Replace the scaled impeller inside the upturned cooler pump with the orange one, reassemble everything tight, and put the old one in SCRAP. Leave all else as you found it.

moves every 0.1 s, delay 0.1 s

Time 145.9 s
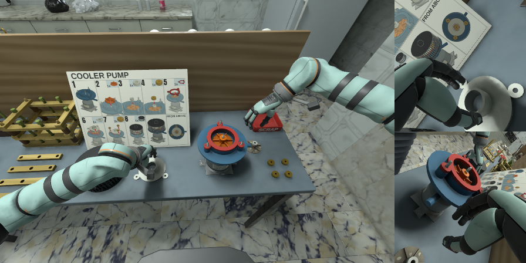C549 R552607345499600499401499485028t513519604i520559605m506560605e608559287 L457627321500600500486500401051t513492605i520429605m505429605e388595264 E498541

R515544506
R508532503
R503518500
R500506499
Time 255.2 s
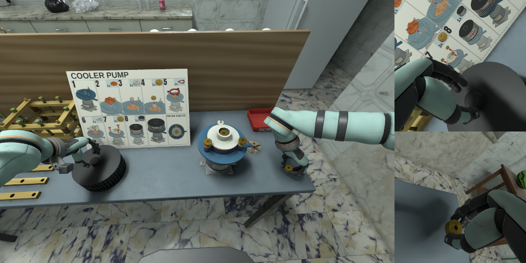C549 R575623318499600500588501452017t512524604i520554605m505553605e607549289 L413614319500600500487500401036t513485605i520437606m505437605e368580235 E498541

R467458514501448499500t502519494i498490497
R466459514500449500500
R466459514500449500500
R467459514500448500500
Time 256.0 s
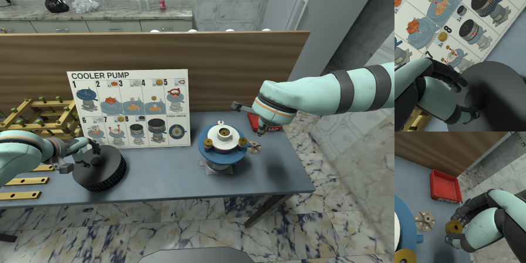C549 R544589332501600500544500590017t512524604i520554605m505553605e602525289 L413614319501600500487500401036t513485605i520437606m505437605e368580235 E498541

R452485522500449501500
R451493522500451501500
R455500520500455502500t502516495i499491497m500493497
R470508513500466502500t502515495
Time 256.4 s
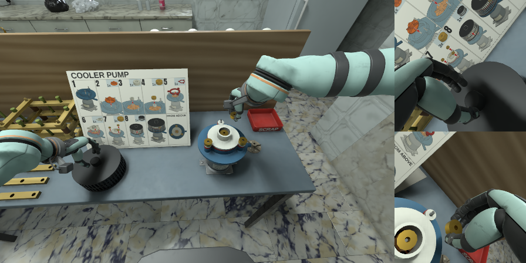C549 R523585341501600500471501596017t512524604i520554605m505553605e598528293 L413614319501600500487500401036t513485605i520437606m505437605e368580235 E498541

R486513506501479502500i499492498
R496510501500491502500t502514496
R501503499500498501500t502512496i498493498m500495498
R501499499500500501500t502510497i498494498
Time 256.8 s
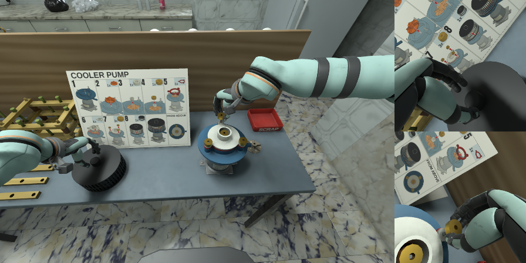C549 R519589343500600500453500588017t512524604i521554606m505553605e598532294 L413614318501600500487500401036t513485605i520437606m505437605e368580234 E498541

Rm500496498
R501500500t501513497i499493498m500495498
R502501500
R502501500t501513496
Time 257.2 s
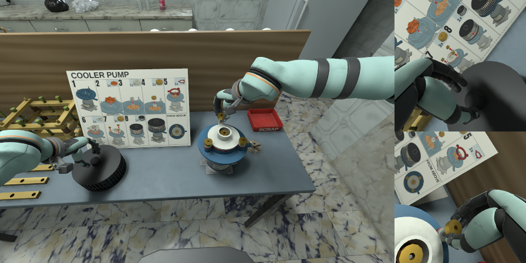C549 R519590343500600500453500588017t513524604i521554605m505553605e598532294 L413614318501600500487500401036t513485605i520437606m505437605e368580235 E498541

R502502499
R501504499
R500505499
R500504499
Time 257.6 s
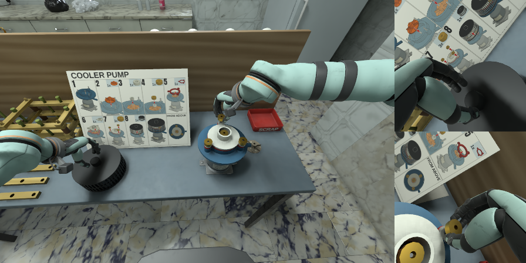C549 R519592344500600500453500588017t513524604i521554605m505553605e598534295 L413614318501600500487500401036t513485605i520437606m505437605e368580235 E498541

hold
R501499499
hold
hold
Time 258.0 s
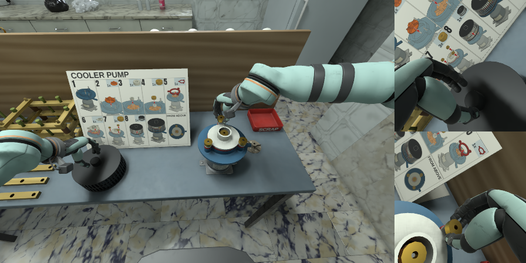C549 R519593344500600500453500588017t513524604i521554605m505553605e598534295 L413614318501600500487500401036t513485605i520437606m505437605e368580235 E498541

R501501499t502515496i498491497m500493498
R501503499500502500500t502516495
R501502499500512500500i498490497m500493497
R500500499500524500500i498491497
R500500499500537500500t502517495i498490497
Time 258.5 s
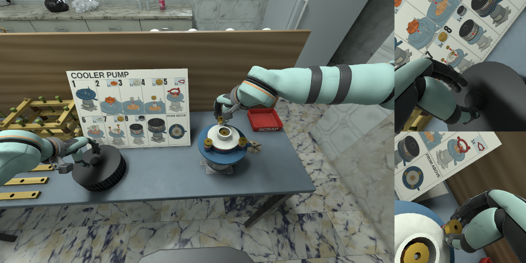C549 R519594344500600500465500594017t512524604i521554605m505553605e595534297 L413614319501600500487500401036t513485605i520437606m505437605e368580235 E498541

R500500499500548500500t503519494m500492497
R500499500500554500500t504521493i497489496m500491497
R500499500500555500500
R500500500500555499500t504520493m500492497
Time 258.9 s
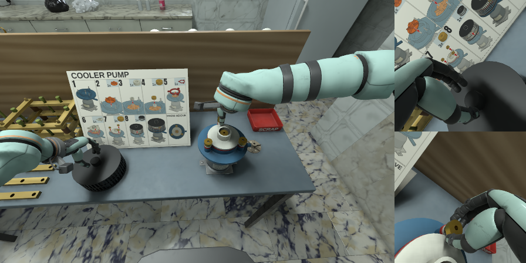C549 R519594344499600500537500593016t511524604i520553605m505553605e578529304 L413614319501600500487500401036t513485605i520437606m505437605e368580235 E498541

R501500500500554499500t504519494i499491497m500493497
R501499499500554500500t505518494
R500499499500555500500t505517495i499492498m500494498
R500500500499555500500t505516495
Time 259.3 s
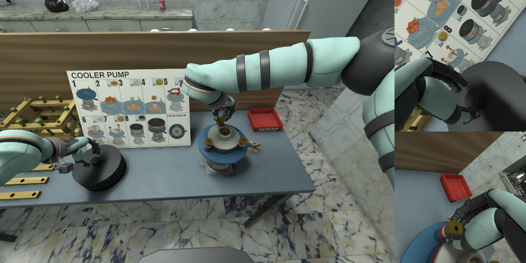C549 R519594344499600501594500535016t511524604i521553605m506553605e560529307 L413614319501600500487500401036t513485605i520437606m505437605e369580235 E498541

R500499500500554500500i498493498
R501500500500554500500t505514496m499494498
R501500500500554501500t505513497e481511501
R501499500500554501500
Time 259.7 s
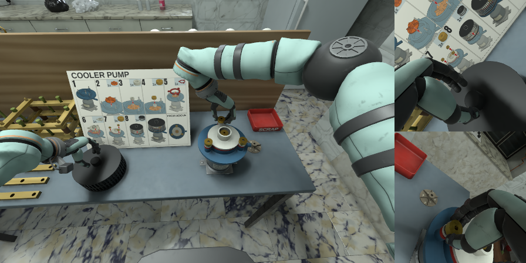C549 R519594344500600500589500454017t512524604i520553605m505553605e550534308 L413614319501600500487500401036t513485605i520437606m505437605e369580235 E498541

R501499500500554500500
R501500500500554501500
R501500500500554501500t503511497m501495498
R502500499500555501500t502510497i498492498
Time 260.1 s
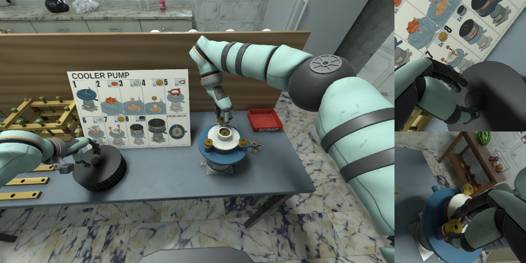C549 R519594344500600501526501404017t513525604i521555606m505553605e555543309 L413614319501600500487500401036t513485605i520437606m505437605e369581235 E498541

R502500499500555501500t502509497
R502500499500554501500m500496499
R502500499500555501500t502511497
R502499500500555501500t502516495i498491497m500494498
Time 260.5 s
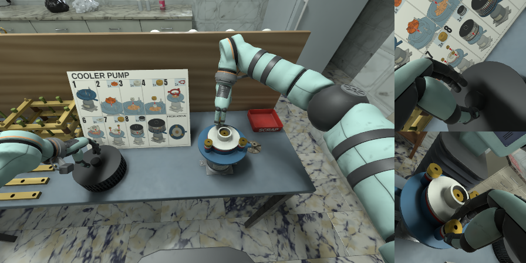C549 R518594344501600501447501415018t514523604i520554606m505553605e573559306 L413614319501600500487500401036t513485605i520437606m505437605e369580235 E498541

R502499500500555502500t502518494i498490496m500493497
R502500499500555502500
R502499499500555501500t502518494e519542478
R502499499500555501500t503521493i498489497m500492497
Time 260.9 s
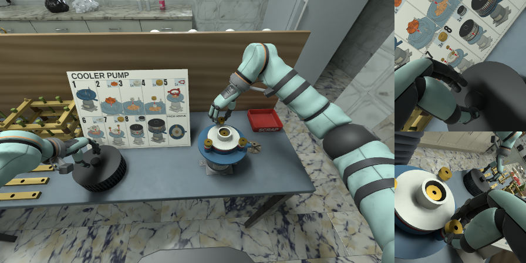C549 R519594344501600500402501483017t513524604i520553605m505553605e585578298 L413614319501600500487500401036t513485605i520437606m505437605e368580234 E498541

R501499499500553501500t504523492i498488496m499491496
R501499499500543501500i498487496
R501499499501529501500t503517495i498491497m500493497
R501498500501505501500t501505498i499497499m501498499
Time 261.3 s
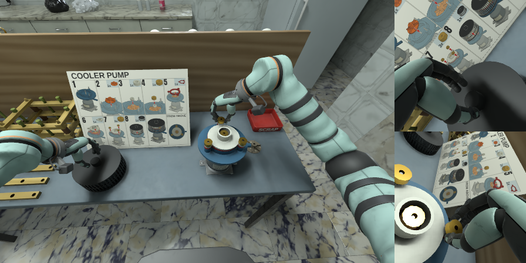C549 R519594344500600500414500551016t513525604i520554605m504553605e588586292 L413614319501600500487500401036t513485605i520437606m505437605e368580235 E498541

R500499500500481500500t500499500i500501500m501501500
R500499499500463500500t499499500i500501500m500501500
R501499499500451500500t499499500i500502500m500502500
R501499499500447500500t499498500i500503500m500502500e487471519
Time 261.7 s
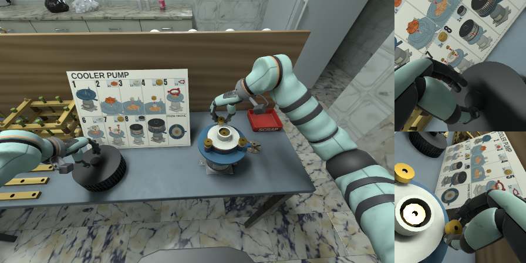C549 R519594344500600500402500518021t514522605i520555605m505554605e587580296 L413614319501600500487500401036t513485605i520437606m505437605e368580235 E498541

R501498499501446501500t499495500i500506500m500507500
R500498499501445501500t500496500m500507500
R501497499501446500500i500503500m500505500
R501497499501446500500m500501500
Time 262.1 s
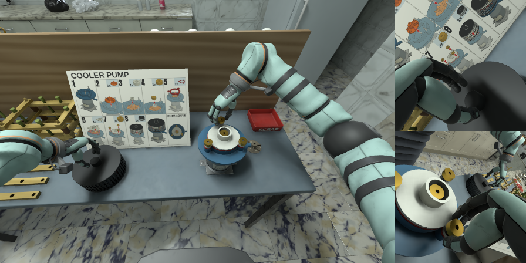C549 R519594343500600500421500439030t513518604i520561605m505561605e577562305 L413614318501600500487500401036t513485605i520437606m505437605e368580234 E498541

R500498499501446500500
R500498499501446500500
R501498499501446500500
R501499499501446500500
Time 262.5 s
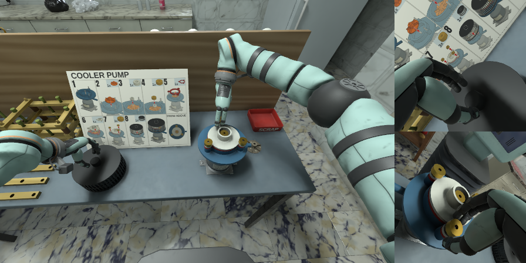C549 R519594344499600500491500400031t513518604i520561605m505561605e558544309 L413614318501600500487500401036t513485605i520437606m505437605e369580234 E498541

R501499498501445499500
R502499498501445499500
R502500498501445499500
R502500498500445500500e503485497
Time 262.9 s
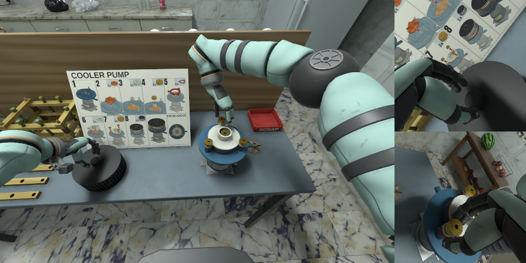C549 R519594344500600500567500426031t513518604i520561605m505561605e549533307 L413614318501600500487500401036t513485605i520437606m505437605e369580234 E498541

R502499498500445500500
R501499499501446500500
R501499499501447500500
R500498498500447500500
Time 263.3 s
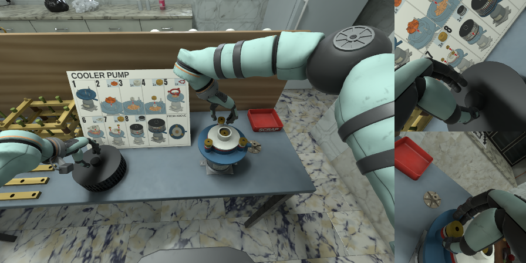C549 R519594344500600500599500512031t513518604i520561605m505561605e556525306 L413614318501600500487500401036t513485605i520437606m505437605e369580235 E498541

R500498498500446500500e530492496
R501498499500447500500
R502499499500447501500
R501499499500447501500
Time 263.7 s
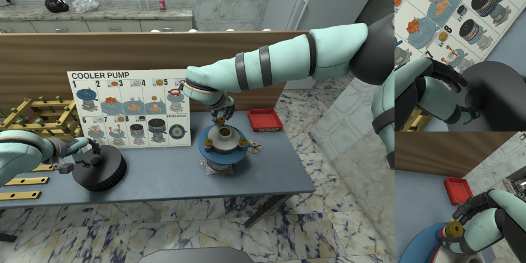C549 R519594344500600500566500575031t513518604i520561605m505561605e572522303 L413614319501600500487500401036t513485605i520437606m505437605e369581235 E498541

R501498499500447500500t500503500i500497500m500498500
R501499499500447500500t500505500i500495500m500495500
R501499499500449501500i500495500
R502498500500458501500t500504500i500495500m500495500
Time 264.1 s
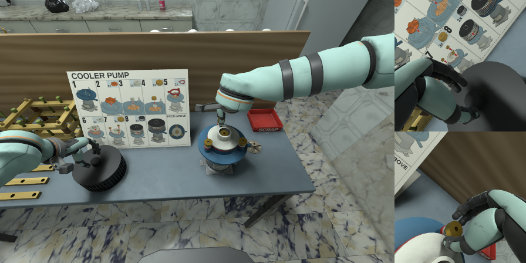C549 R518594344501600500489500599025t513521604i520558605m505558605e590525297 L413614319501600500487500401036t513485605i520437606m505437605e369580235 E498541

R502498500500470501500t500504500i500496500m500496500
R501499500500485501500t500505499i500497499m500498499
Rt501517494i499492497m500493496
R501499500t502529488i498487495m499488494
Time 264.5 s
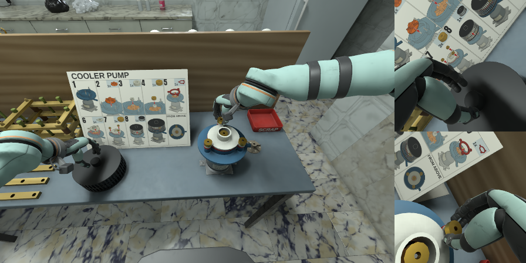C549 R518594344500600501453499588019t514523605i520554605m505554605e595527295 L413614319501600500487500401036t513485605i520437606m505437605e368580235 E498541

Rt502530486i498487495m499487494
R501498501500502501500t502531486i498486495m499486494
R501498501499512501500t502530486m500486494
R501499501499525500500
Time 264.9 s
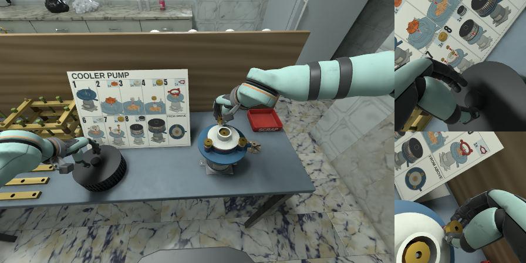C549 R519594344499600501456499590015t514525604i520552605m504553604e594527296 L413614319501600500487500401036t513485605i520437606m505437605e368581235 E498541

R501499501500539500500t501527488i497488496m501488495
R501499500500550500500t501524491i498490497m500490496
R501499500500554500500t500521492i498492497m500491497
R502499500500555500500t500518494i499493498m500493498
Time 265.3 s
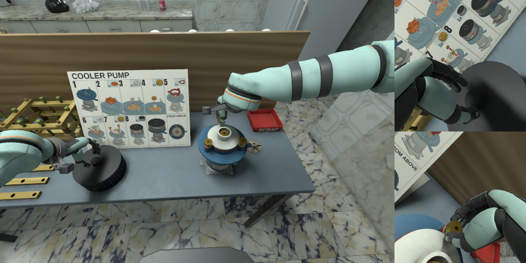C549 R519594344499600500516500599016t513525604i520552605m505554604e580523301 L413614319501600500487500401036t513485605i520437606m505437605e369581235 E498541

R502499500500556500500t500515495i499495498m500494498
R502499500500556499500t500513496i499496499m500495498
R502499499500555499500t501512496
R501499499500555500500t502514496
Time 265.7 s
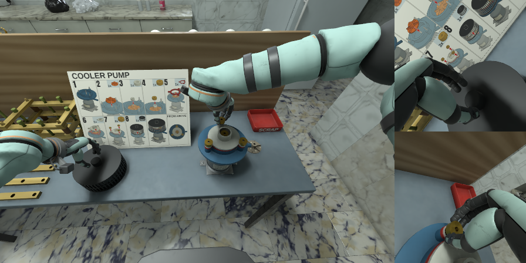C549 R519594344499600500584500554017t512524604i520552605m505554605e562523305 L413614319501600500487500401036t513485605i520437606m505437605e369580235 E498541

R501499499500554500500t502518494i499494498m500492497e470518506
R501499498500553500500t503522492i498491497m500489496
R501500498500554500500t503524491i498490496m499488495
R501499498500553500500i498489496m499487495
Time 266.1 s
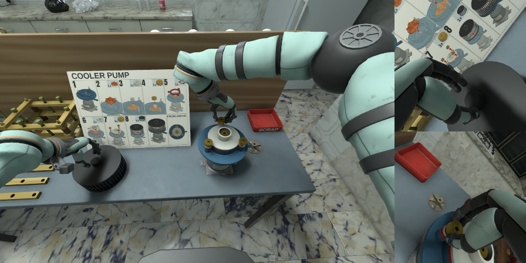C549 R519594344499600500596501473016t512525604i520552605m506555605e551530307 L413614319501600500487500401036t513485605i520437606m505437605e369580235 E498541

R501499498500553500500t503524491
R500499498500553500500t503523491
R500499498500553500500t503521492i499490497m500488496
R501500499500553501500t502520493m500489496
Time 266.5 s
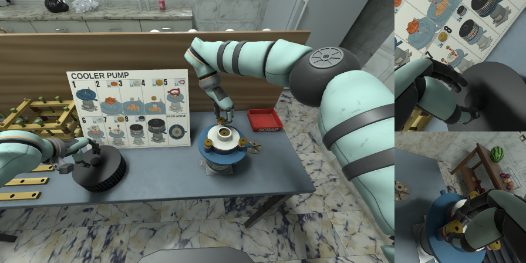C549 R519594344500600500535500406016t514525604i520553605m505554605e551539308 L413614319501600500487500401036t513485605i520437606m505437605e368580234 E498541

R500500499500554501500t501518494i498490497e535533503
R501500498500554500500t500516494i498491497m499491496
R501500499500554500500t499515495i498492498m499492497
R500500499501553501500t499514495i498494498m499493497
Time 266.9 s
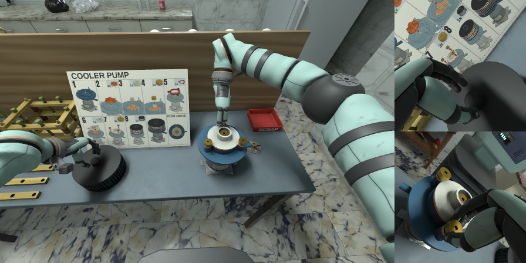C549 R519594343501600500464500407016t514525604i520553605m506554605e569554308 L413614319501600500487500401036t513485605i520437606m505437605e368580234 E498541

R500500499501554501500e538547485
R500500500501554501500t500516495i499493498
R500499501501554500500t501521493i499492497m500491497
R500499501501555500500t502525490i498489496m500489495e519541478
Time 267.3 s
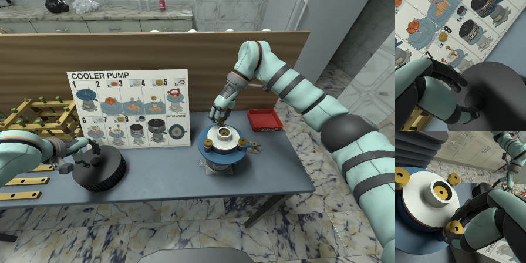C549 R519594344501600499407500463016t513524604i520552605m505554605e583573300 L413614319501600500487500401036t513485605i520437606m505437605e368581235 E498541

R501499501501555501500
R501499501502552501500
R501499501502543500500t502524491
R501499501502529500500t501518494i499492498m499491497
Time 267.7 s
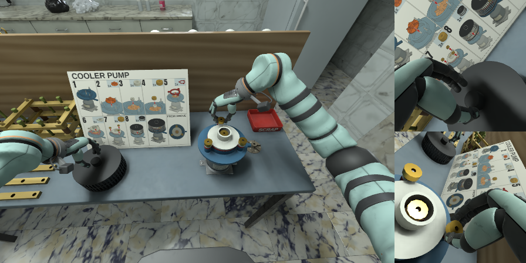C549 R519594344500600499409500541016t513525604i520552605m506554604e588585293 L413614319501600500487500401036t513485605i520437606m505437605e369581235 E498541

R501499501501505500500t500506498i500497499m500497499
R501499501501481500500t500499500i500501500m500501500
R501499500502462500500i500501500m500501500
R501499500502450500500t499499500i499502500m500502500e492479514
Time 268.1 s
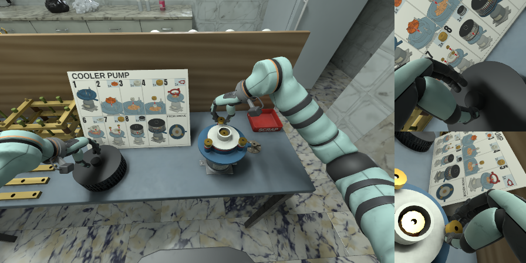C549 R519594344500600499407500537019t515523604i520554605m506554605e588583294 L413614319501600500487500401036t513485605i520437606m505437605e369581235 E498541

R501498500501445500500t499498500i500502500m500503500
R500498499501445500500t499496500i500505500m500506500
R501497499501446500500t499495500i500506500
R501497499501446501500t499497500
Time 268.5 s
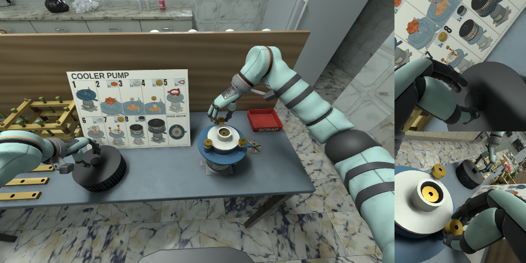C549 R519595344500600499410500457026t514520604i520558605m506559605e580567303 L413614319501600500487500401036t513485605i520437606m505437605e368581234 E498541

R501498499501446501500i500502500
R500498499501446500500
R500498499501445500500
R501498499501446500500
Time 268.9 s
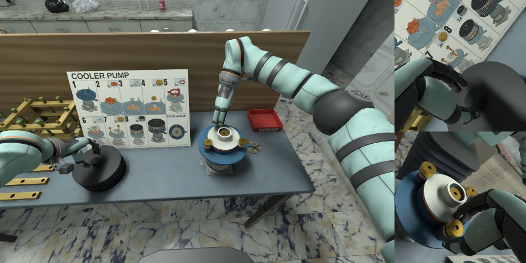C549 R519595344499600499471499404031t513518604i520561605m506561605e562548309 L413614319501600500487500401036t513485605i520437606m505437605e368580234 E498541

R501498499502446500500
R501499498502445500500
R502500498501445499500m500501501
R502499498500445499500e491483496
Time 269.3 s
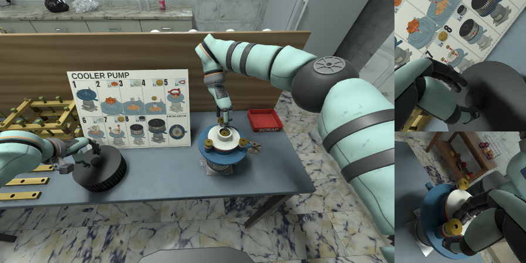C549 R519594344499600501559501419031t513518604i520561605m506561605e549536308 L413614319501600500487500401036t513485605i520437606m505437605e369580234 E498541

R502499498500445499500
R501499499501446500500
R501499499501446500500
R501499498500446500500
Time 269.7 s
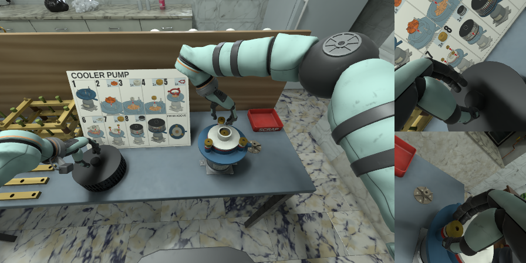C549 R519594344500600500598500481031t513518604i520561605m506562605e553527306 L413614318501600500487500401036t513485605i520437606m505437605e369580234 E498541

R501499498500447500500e526490497
R501498499500447500500
R501498499500447500500
R501499499500447501500
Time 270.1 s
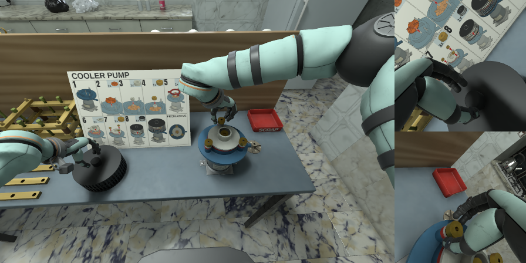C549 R519594344500600500580500560031t513518604i520561605m506562605e567522304 L413614319501600500487500401036t513485605i520437606m505437605e369581235 E498541

R501499499500447501500
R501499499500447501500t500502500i500497500m500497500
R501499499500447500500t500504500i500495500m500494500
R501499499500449500500t500504500i500495500
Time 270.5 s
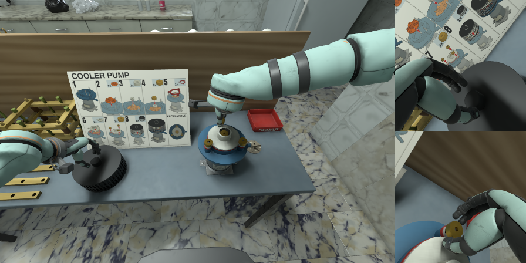C549 R519594344500600500510500599029t513518604i520560605m506560606e586524299 L413614319501600500487500401036t513485605i520437606m505437605e369581235 E498541

R501498499500458501500t500504500i500495500m500494500
R502498500500470502500t500503500i500496500
R502499501500485501500t500503500
R501499500500496501500t500505499i499497499m500497498
